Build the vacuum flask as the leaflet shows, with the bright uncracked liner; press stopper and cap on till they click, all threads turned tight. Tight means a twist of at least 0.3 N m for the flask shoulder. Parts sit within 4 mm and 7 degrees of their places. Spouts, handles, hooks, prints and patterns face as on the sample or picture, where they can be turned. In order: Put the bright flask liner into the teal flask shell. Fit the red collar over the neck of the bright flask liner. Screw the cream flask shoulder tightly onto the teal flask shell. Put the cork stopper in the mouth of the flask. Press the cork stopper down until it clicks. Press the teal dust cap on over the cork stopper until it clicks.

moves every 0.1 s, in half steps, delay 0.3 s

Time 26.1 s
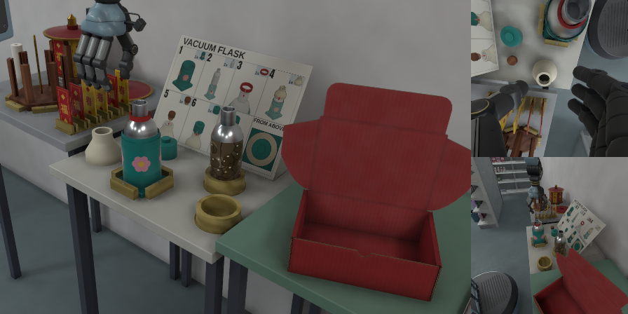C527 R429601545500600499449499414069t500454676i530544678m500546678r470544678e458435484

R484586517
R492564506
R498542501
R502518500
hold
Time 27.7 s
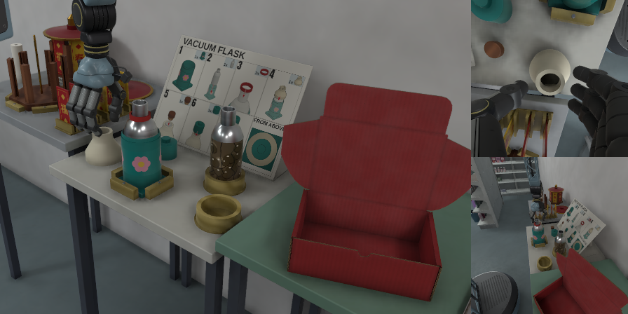C527 R419636554500600500449500414068t500454676i530544678m500545678r470544678e447466505

R500516498t500511500i500489500m500489500r500489500
Rt500512500i500488500m500488500r500488500
Rt500512500i500488500m500488500r500488500
Rt500499500i500488500m500500499r500488500
Rt500502499i500493500m500497499r500493500
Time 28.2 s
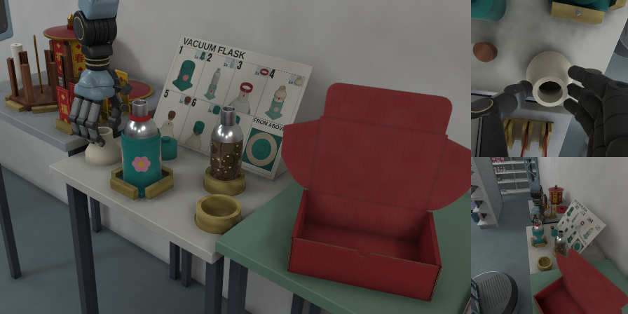C527 R420642554500600500449500414049t500463676i530533678m500535679r470533678e446471506

Rt500511497i500498499m500492498r500498499
Rt500521494i500496497m500487497r500496497
Rt500527491i500493496m500483496r500493496
Rt500524492m500481495
Rt500523492i500492497m500478495r500492497
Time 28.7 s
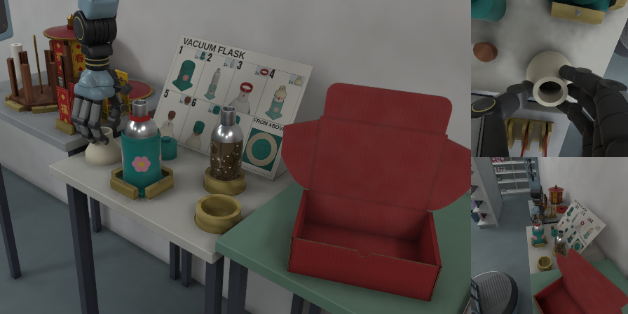C527 R420642554500600500449500414047t500466676i530523677m500537679r470523677e446470506

R500496500
R500482500r500492498
R500464500
R500436500
R500414500
R502396500
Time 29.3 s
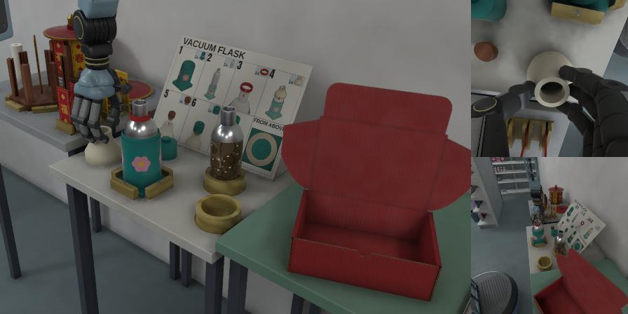C527 R419640554500600500449500414046t500468675i530522677m500538679r470522677e446468506

R503392497e527424457
R508390492e528422451
R514392485
R522394479
R527398474
